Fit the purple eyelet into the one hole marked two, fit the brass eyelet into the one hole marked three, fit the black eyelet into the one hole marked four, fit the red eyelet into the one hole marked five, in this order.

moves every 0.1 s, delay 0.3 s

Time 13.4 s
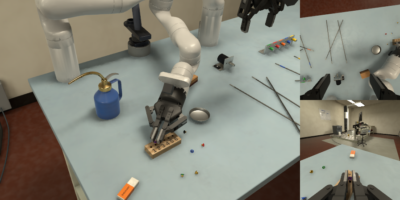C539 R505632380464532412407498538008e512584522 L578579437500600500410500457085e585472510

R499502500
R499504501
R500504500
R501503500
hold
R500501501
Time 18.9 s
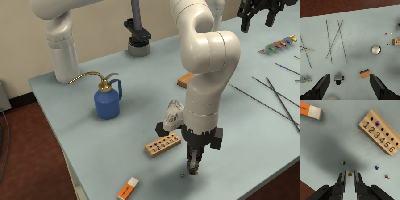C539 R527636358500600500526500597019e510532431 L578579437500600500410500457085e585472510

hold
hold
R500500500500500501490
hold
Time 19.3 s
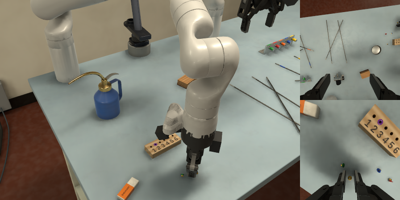C539 R527638358500600500526500597019e510533431 L578579437500600500410500457085e585472510

hold
hold
R500500500500500500497
hold
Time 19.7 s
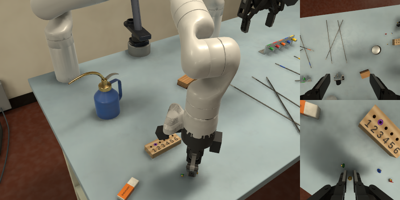C539 R527638358500600500526500597014e510533431 L578579437500600500410500457085e585472510

hold
hold
R499493501499497501500 L503493502
R497486503497493502500 L509487504
R496483504493487505500 L518486508
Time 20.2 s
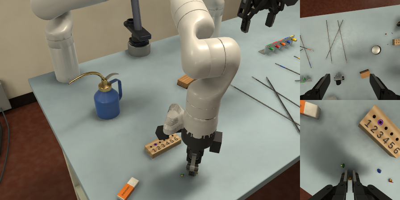C539 R527638358499600500526500597009e510533431 L578579437500600500410500457085e585472510

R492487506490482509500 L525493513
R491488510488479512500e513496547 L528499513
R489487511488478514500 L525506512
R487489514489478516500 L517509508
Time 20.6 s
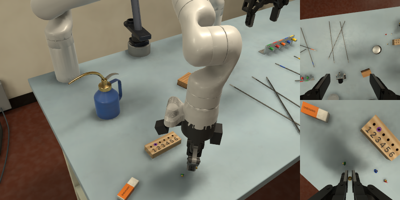C539 R526634359496600494515506599009e511530437 L582574439500600500410500457085e585471514

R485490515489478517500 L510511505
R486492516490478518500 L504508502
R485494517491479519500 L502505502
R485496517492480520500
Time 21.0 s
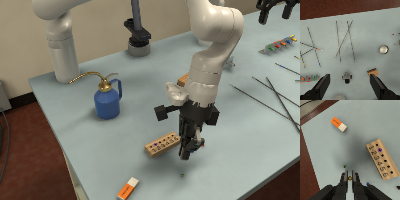C539 R521628364482595474479522595009e515528457 L593576444500600500410500457085e587470518

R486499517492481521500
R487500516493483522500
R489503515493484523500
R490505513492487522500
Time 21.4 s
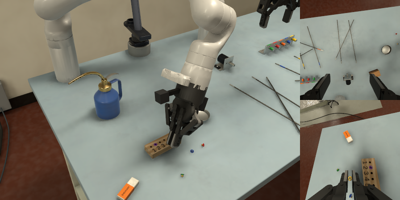C539 R515626371469583454444523579009e518531479 L594579445500600500410500457085e588470518

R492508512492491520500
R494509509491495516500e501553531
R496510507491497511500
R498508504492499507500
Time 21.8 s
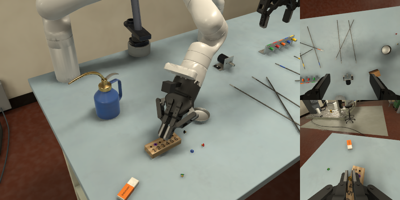C539 R510626378458565437421508561009e520545498 L594579444500600500410500457085e588470518

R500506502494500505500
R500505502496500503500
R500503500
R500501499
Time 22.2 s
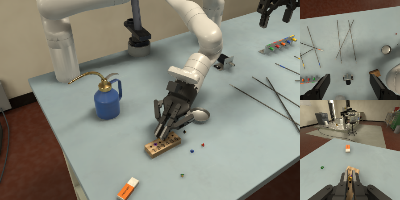C539 R508630381451548427417500556009e519565508 L594579444500600500410500457085e588470518

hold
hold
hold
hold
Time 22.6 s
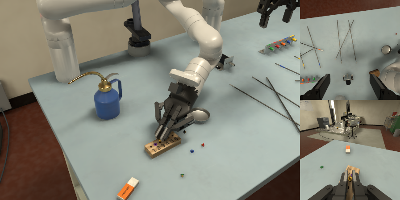C539 R508631381450544426417500556009e519570509 L594579444500600500410500457085e588470518

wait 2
R500500500503500498500
R500500500506500496500
R499501499507500496500
R498502500507500496500
R499501499504500497500
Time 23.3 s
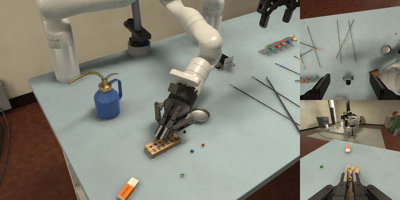C539 R508632381450546426417500556009e519569509 L594579444500600500410500457085e588470518

R500502500502500498500
R501503501502500499500
R501501499
R500502500
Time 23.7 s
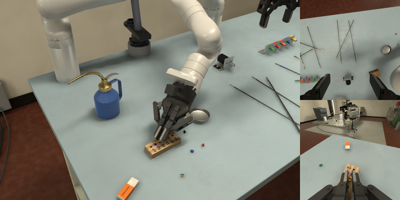C539 R507632381453555431417500556009e520559505 L594579444500600500410500457085e588470518

hold
hold
hold
R499502500
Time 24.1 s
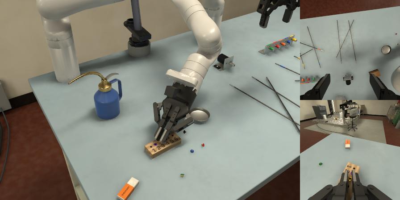C539 R508633381454557432417500556009e520558504 L594579444500600500410500457085e588470518

hold
hold
hold
R498501501
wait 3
R500500500
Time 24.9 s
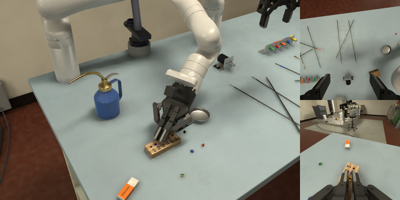C539 R507633381453557432417500556009e520558504 L594579444500600500410500457085e588470518

R500501500
hold
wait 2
R500500500500500500505
hold
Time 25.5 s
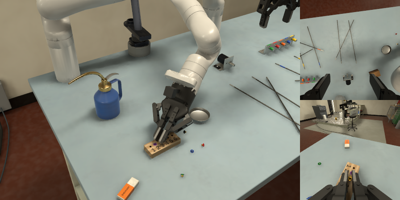C539 R507633381454557432417500556009e520558504 L594579444500600500410500457085e588470518

hold
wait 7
R502494500502500499505
R503489501504500497500
R505487503507501493500
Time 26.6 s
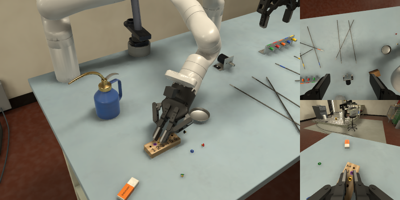C539 R507633381454557432417500556014e520558504 L594579444500600500410500457085e588470518

R506490505510502490500
R508491505510504488500
R510494508510507486500
R512496509510510484500
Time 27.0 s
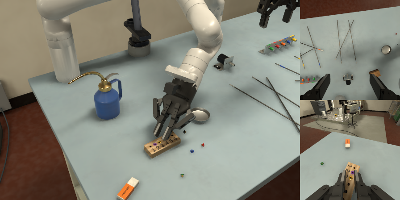C539 R508630382457563436418501557019e519549502 L594579444500600500410500457085e588470518

R514497509510511484500
R513500510510512485500
R514501511510512484500
R513504510511513485500
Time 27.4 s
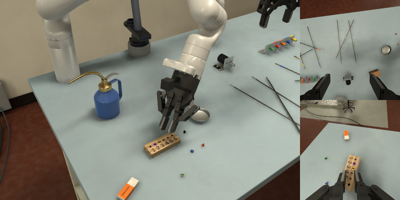C539 R513627385466580450425509565019e515530492 L594579444500600500410500457085e588470518

R512506509512513486500
R511508508512513487500e494487469
R509509506512514488500e495491468
R506511505512513489500e495493468
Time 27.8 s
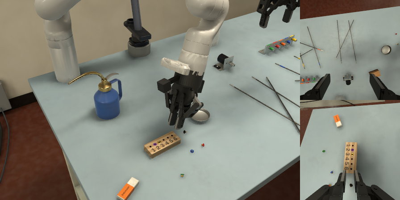C539 R518627389477591466439514578019e511518481 L594579444500600500410500457085e588470518

R504510503511511491500
R502509503509508494500
R501506501506506495500
R500504500504504497500
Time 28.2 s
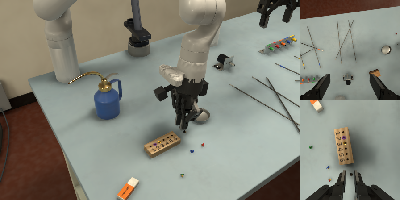C539 R523631393492599489461507592019e509514468 L594579444500600500410500457085e588470518

R499502500502502498500
hold
hold
hold
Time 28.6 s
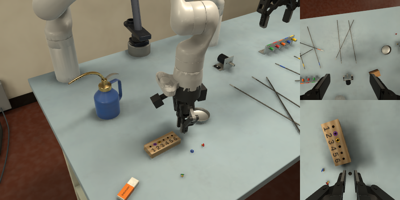C539 R524634394499600499470500596019e508513459 L594579444500600500410500457085e588470518

R500501500
hold
hold
hold
R500503500
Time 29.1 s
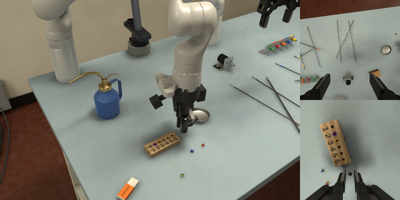C539 R524634393500600500471500596019e508513459 L594579444500600500410500457085e588470518

R500507500500499500500
R500508500
R500506500
R500505500
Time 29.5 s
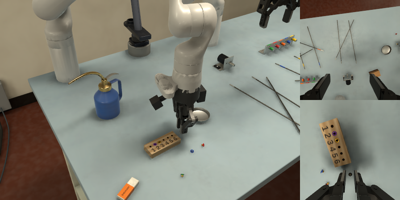C539 R524635393500600500471500596019e508513458 L594579444500600500410500457085e588470518

R499504500
hold
hold
R501500500500500500490
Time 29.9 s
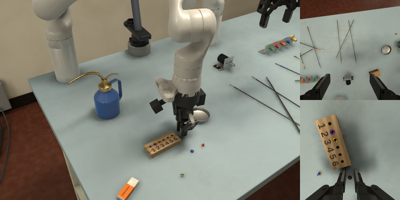C539 R524638394500600500470500595019e509515458 L594579444500600500410500457085e588470518

hold
R500500500
R499500500500500500497
hold
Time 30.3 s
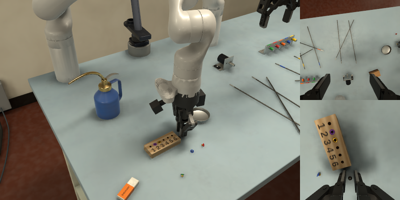C539 R524639393500600500470500595012e509515458 L594579444500600500410500457085e588470518

hold
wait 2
R500494499498497501500
R498489498495494503500
R498487497491491504500
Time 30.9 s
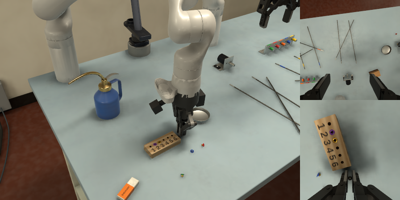C539 R523639393500600500470500595008e509515458 L594579444500600500410500457085e588470518

R495490496488487507500
R494489495486485509500
R493490494486484510500
R492491494486484511500
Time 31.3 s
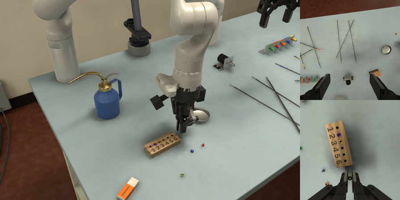C539 R523635393497600492462506592008e508513463 L594579444500600500410500457085e588470518

R491493493486485512500
R491494493486485512500
R490494492486485513500
R490496493486486515500
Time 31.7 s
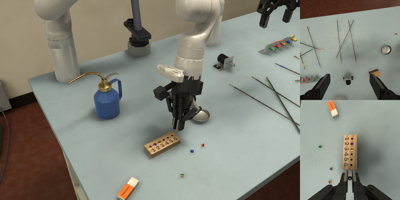C539 R519630390487595470440516578008e510515479 L594579444500600500410500457085e588470518

R491498493487487516500
R491499494488488516500
R492500494487489516500
R494504496487491516500
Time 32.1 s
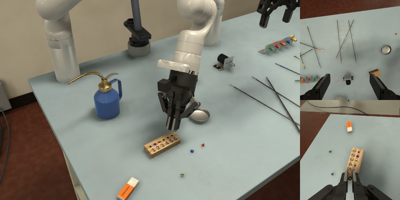C539 R515628387479583448421516559008e512524494 L594579444500600500410500457085e588470518

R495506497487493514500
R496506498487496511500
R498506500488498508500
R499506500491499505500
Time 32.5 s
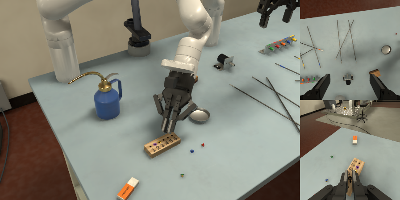C539 R512628384471565430409505542008e515542508 L594579444500600500410500457085e588470518

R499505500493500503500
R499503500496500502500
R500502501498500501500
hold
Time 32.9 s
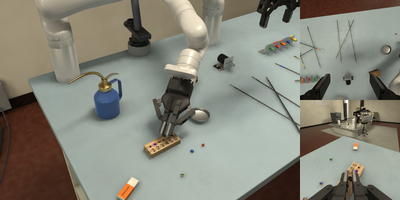C539 R511630384467550420407500538008e515564519 L594579444500600500410500457085e588470518

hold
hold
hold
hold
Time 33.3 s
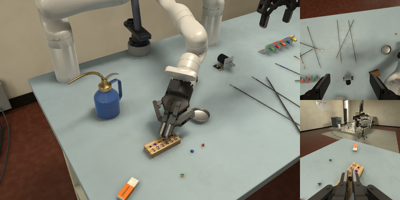C539 R511631384466544417407500538008e514570521 L594579444500600500410500457085e588470518

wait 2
R499501500497500501500
R499502500494500502500
R499504501495500502500
R500503500497500501500
hold
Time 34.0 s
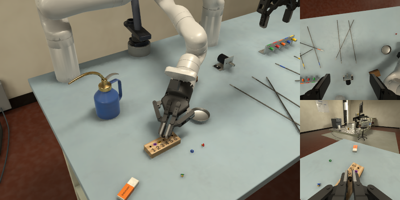C539 R510631384465543416408500538008e514572521 L594579444500600500410500457085e588470518

R501502500
R500502500
hold
R499501500
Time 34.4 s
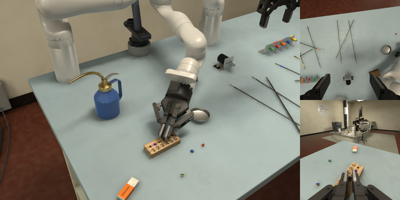C539 R510633384465538414408500538008e512579523 L594579444500600500410500457085e588470518

hold
hold
R500501500
hold
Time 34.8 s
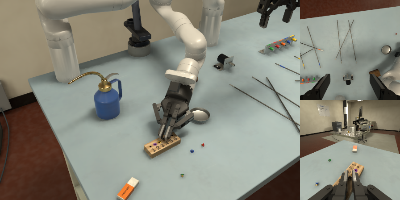C539 R510633384465538414408500538008e512579523 L594579444500600500410500457085e588470518

hold
hold
R500500500500500500505
hold
hold
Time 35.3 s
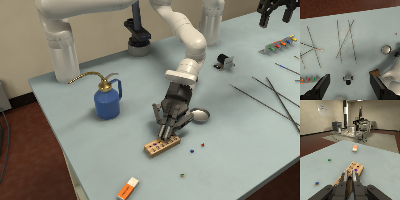C539 R510634384465538414408500538008e512580523 L594579444500600500410500457085e588470518

hold
hold
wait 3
R502493499502500499505e502490499
R505486499505500498500
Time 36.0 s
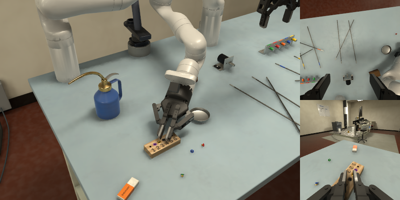C539 R510634384465538414408500538014e512580523 L594579444500600500410500457085e588470518

R508485498511499498500
R509489498516497499500
R512490497519494502500
R516492497521491505500
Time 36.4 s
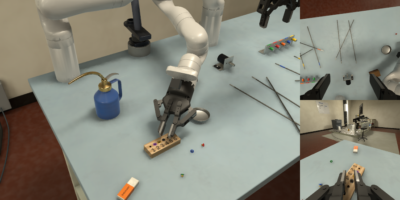C539 R512630384466543416407499538019e513574522 L594579444500600500410500457085e588470518

R518493496522488508500
R517496497521485509500
R517498498520483509500
R518499498519483508500
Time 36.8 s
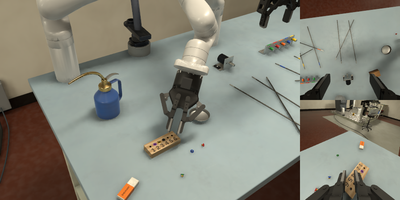C539 R518626382471565429404485525019e516544508 L594579444500600500410500457085e588470518

R518500497519482507500
R517502497519482506500
R516503498518482504500
R516504499517481503500
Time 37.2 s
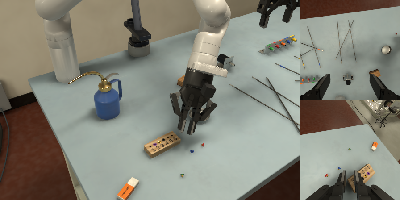C539 R526625381477580445405468493019e513522487 L594578444500600500410500457085e588470518

R515505498516481503500
R514505499516481502500
R512507499515481500500
R511507498515481499500
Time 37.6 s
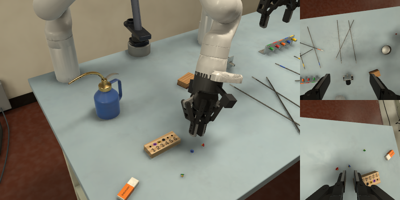C539 R533627380484591462415468458019e507511466 L594579444500600500410500457085e588470518

R509509500515480499500
R507510500514480498500e489503463
R505511500512483497500e490505467
R502510501510486497500
